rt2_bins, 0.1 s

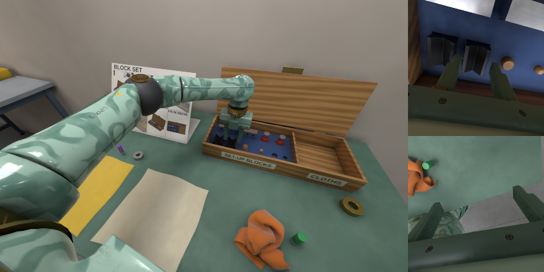R 298 -285 1107, 0 0 -100, 0 -100 0, 110. L 599 121 927, -1 -1 -100, 12 -99 1, 45. Base. Head 26 43. Camera 154 36 1345, 66 32 -68, 43 -90 0

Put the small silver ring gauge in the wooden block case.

0 128 128 128 128 128 128 0 127 129 134 127 129 128 144 128 128 128 128 128
